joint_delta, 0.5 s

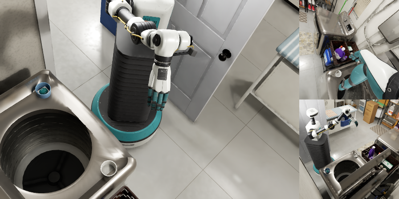R joints 110 -22 30 -6 -104 20, 612 0 570, 0 1 -100, 100 -1 0, 96, tips 15 -10 124, 21 103 125, 4 104 125, -12 104 122, -28 102 103. Torso joints 407. Camera 1256 -222 1641, -50 15 -86, 0 99 17

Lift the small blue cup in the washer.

R386557586491499592497t500503500i500498500m500497500r500498500l500499501
